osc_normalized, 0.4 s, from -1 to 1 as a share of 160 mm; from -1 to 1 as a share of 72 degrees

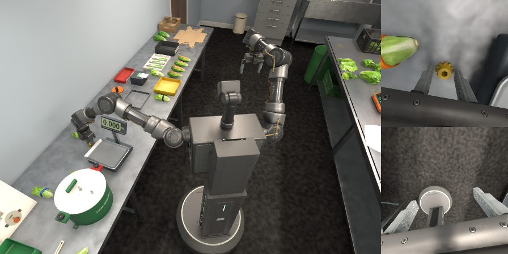R 565 -285 363, 0 0 -100, 0 -100 0, 110. L 313 811 22, 0 0 -100, -59 -81 0, 41. Base. Camera -646 267 1146, 68 -9 -73, -11 -99 2

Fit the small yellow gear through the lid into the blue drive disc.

[0.000, 0.000, 0.000, 0.000, 0.000, 0.000, -1.00, 0.000, -0.001, 0.002, 0.000, 0.000, 0.000, 0.99, 0.000, 0.000, 0.000]
